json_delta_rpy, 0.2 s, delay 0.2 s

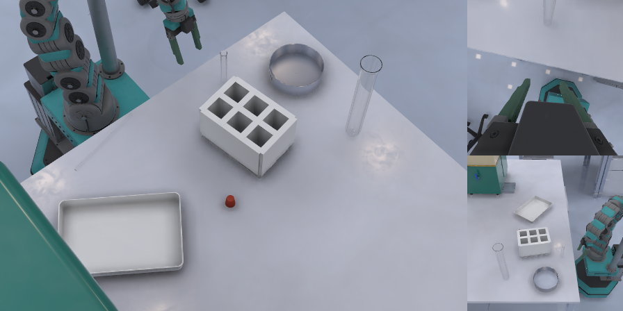R 278 243 783, 24 4 -97, 13 -99 0, 63. Camera 1335 -492 2391, -38 33 -86, 64 77 1

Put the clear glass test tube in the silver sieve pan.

{"arm": {"position": {"x": 15.0, "y": -0.3, "z": 26.7}, "rotation": {"roll": 1.2, "pitch": -6.5, "yaw": 3.5}, "grip": 0.72}}
